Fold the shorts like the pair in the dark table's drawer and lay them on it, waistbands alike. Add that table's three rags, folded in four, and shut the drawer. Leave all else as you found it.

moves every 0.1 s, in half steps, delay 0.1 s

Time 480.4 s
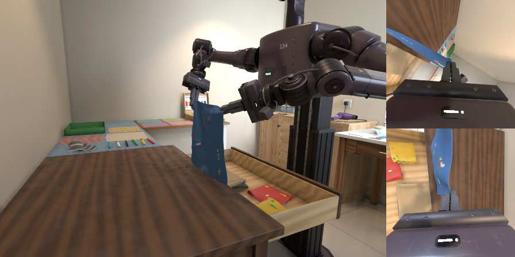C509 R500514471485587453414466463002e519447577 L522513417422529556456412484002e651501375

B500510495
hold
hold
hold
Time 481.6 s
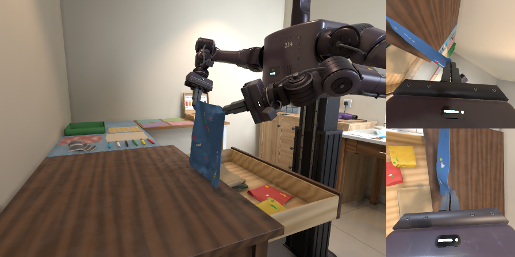C509 R501514470485587453413466464002e520447575 L523513416423529557456412485002e651501373

hold
hold
hold
hold
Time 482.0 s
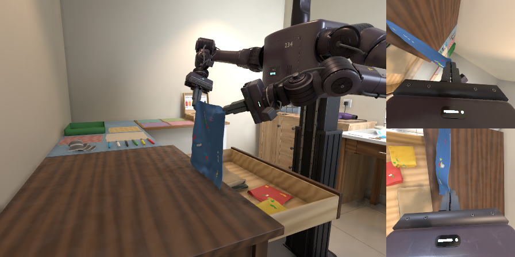C509 R501514470485587453413466464002e520447575 L523513416423529557456412485002e651501372

hold
hold
hold
hold
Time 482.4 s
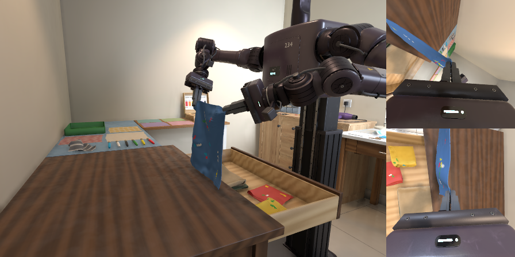C509 R501514470485587453413466464002e520447575 L523513416423529557456412485002e651501373

hold
hold
R511498505 L511498505
R520498508 L523498507
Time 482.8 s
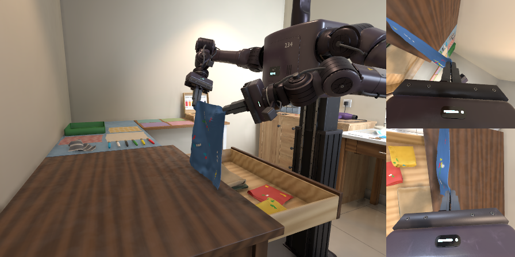C509 R501514470485587453413466464002e520447576 L523513416423529557456412485002e652500373

R530498510 L534500512
R538498513 L540500512503498499500
R540500514 L542500513
R540500514 L541500515
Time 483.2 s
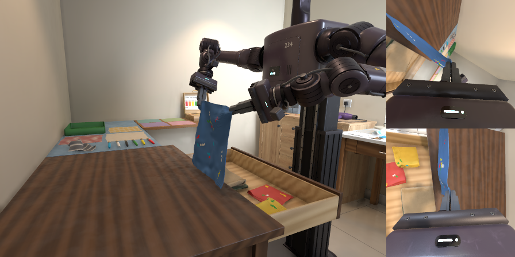C509 R508514472485587453413465464002e522448578 L530513418423529557455412484002e661499377

R538500513 L540500514501500498500
R536500513 L538500513
R531502513 L532502511503500499500
R528502511 L528502510503498499500
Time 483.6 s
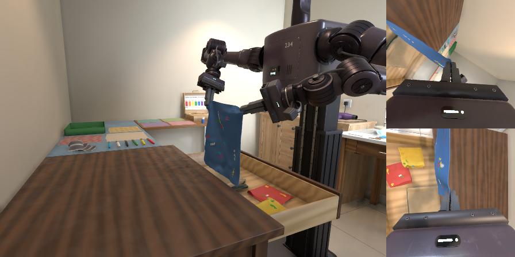C509 R516514475485587453413465464002e524448581 L538514421423529557455413483002e668498383

R524500510 L525502508
R520500508 L521502507501500498500
R513502505 L516502504503500499500
R509504504 L510506502503500499500
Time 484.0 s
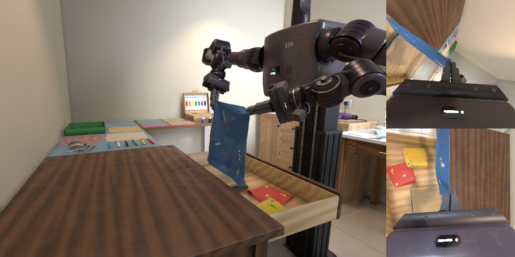C509 R521515476485587453413465464002e525449582 L543514422423529557454413482002e673498387

R507510503 L506512502502500496500
R506518502 L506518502502500494500e500494494
R506526502 L506526502e500494496
R505532504 L506532502503502497500
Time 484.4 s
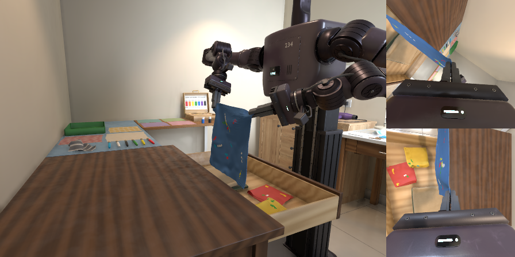C509 R522518477485587453413466464002e525451582 L544518422423530557452415480002e673497387

R503536503 L504536502502502494500
R501536503 L504536502502500494500
R500534500e495510496 L503534499502500494500
R498530499501500498500e495502496 L498530499503502493500
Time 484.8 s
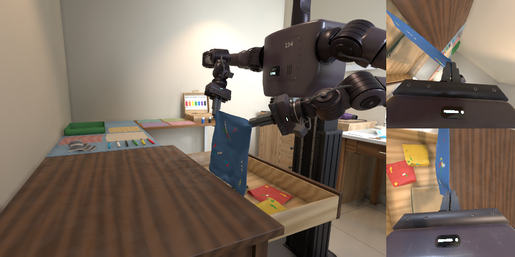C509 R522527477485587453413466464002e524454582 L545527422425531558448417478002e672498386

R488528497 L487528495504502491500
R475528492502500496500 L479530489506500490500
R467530486502500496500 L469530485507500488500
R459528483502500496500 L459528483505502487500
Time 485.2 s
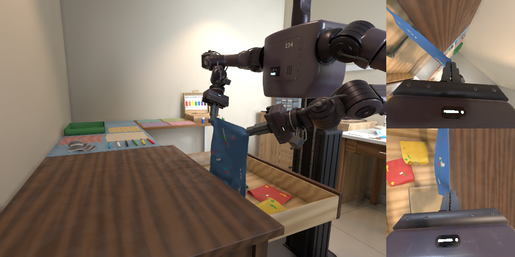C509 R518533475487588454413468463002e522455579 L541533421428534560443422476002e665501381

R454528481 L452526480505502489500
R451526482503500499500 L451526477505500489500
R451522482503500497500 L451524477506500490500
R452520480 L452522480506502490500
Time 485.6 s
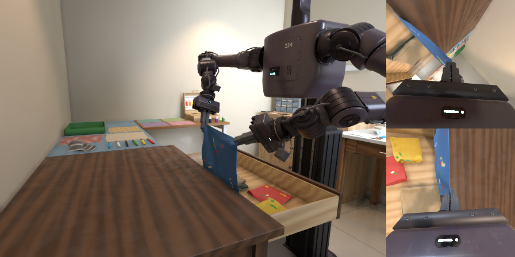C509 R505540470489589456412471463002e517456572 L528540415432538563435429473002e651506376

R454518481501502498500 L454518481505502489500
R456516482501502498500 L457514482504500491500
R457514482502500496500 L459514483503500493500
R459512485502500496500 L459514483505502493500
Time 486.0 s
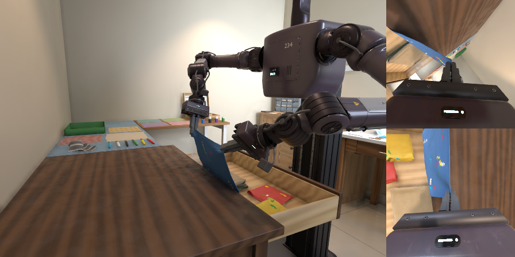C509 R496544466491590457411473463002e513458566 L519544411435540565431434471002e637510375

R459510483503500497500e483496458 L459512483505502493500
R457510482503500497500 L459510483503500493500
R457510482 L459508483503500493500
R460510486502502496500 L461508484505500493500
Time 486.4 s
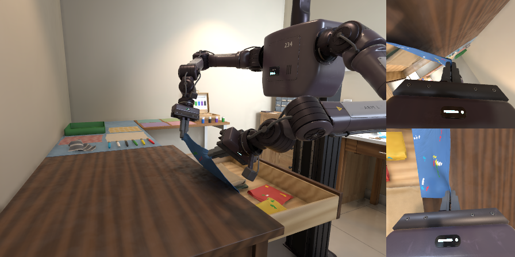C509 R486547462493591459411476462002e510458558 L509547407438541567427439470002e625510374

R462506487 L462506487505500493500
R464504487503500497500 L462504487503502493500
R465502485 L465502485503502493500
R467500486501500498500 L469500487502500494500
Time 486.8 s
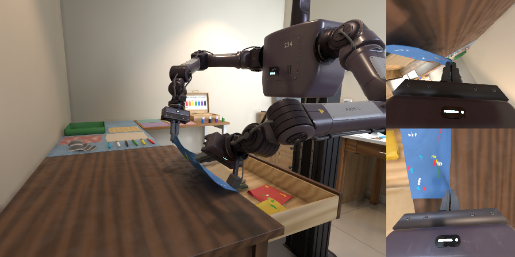C509 R477548459495592461410479462002e508458550 L500548403441542569423444468002e612509374

R470500488 L470500488502498494500
R472500489501500498500 L470500488
R473500491502500496500 L474500489502500496500
R475500492 L478500491500500494500
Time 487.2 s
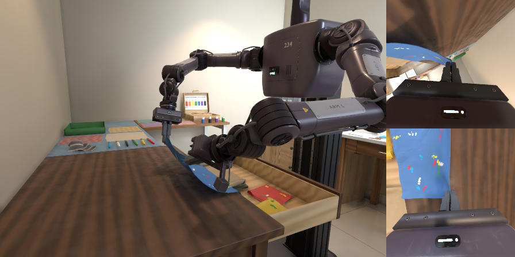C509 R470549455497592461410481462002e507459544 L493549400442542570422447467002e603506375

R482500492 L483498495
R489498495 L488498497501500498500
L496498498
R501498503
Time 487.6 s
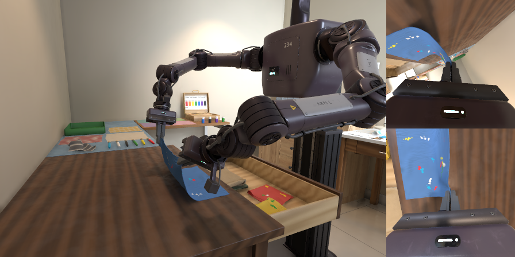C509 R466549454498592462409482462002e506459541 L489549398443543570420450467002e598504375

hold
R501500503501500498500
hold
hold
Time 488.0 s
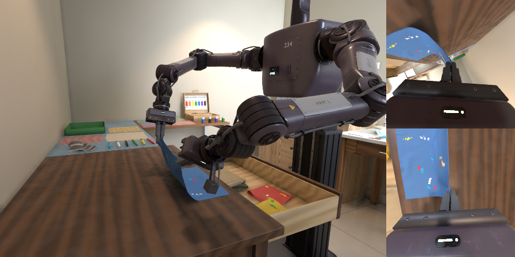C509 R466549454498593462409483462002e506459540 L489549398443543570420450467002e598504375

hold
hold
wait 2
R507498505499500502500 L508500506
R511500509498500504500 L513500510
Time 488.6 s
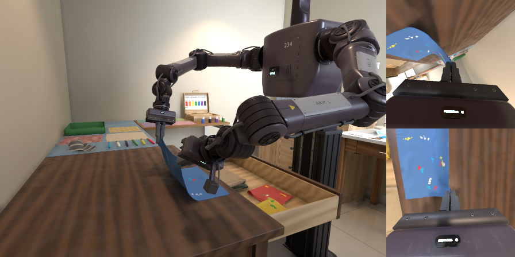C509 R467549454497592462410482462002e506459541 L490549399443544570420450467002e599505375

R517502516498502506500 L519502517
R523506518498500506500 L525504519
R525508519497500507500 L528508520
R527510520496500509500 L528510520
